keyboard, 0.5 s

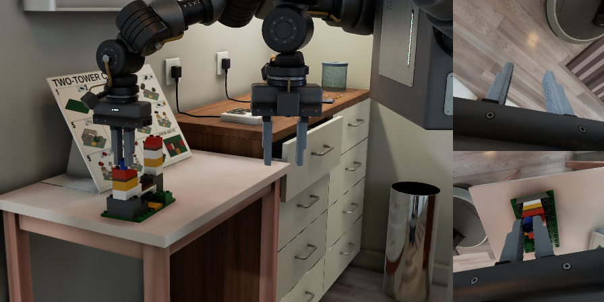R -207 311 1194, 0 100 0, -92 0 38, 14. L 97 245 963, 0 100 0, 100 0 2, 41. Base. Camera 441, 0 24 97, 100 -1 0

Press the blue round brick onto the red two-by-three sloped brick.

R> d1 r11 z11
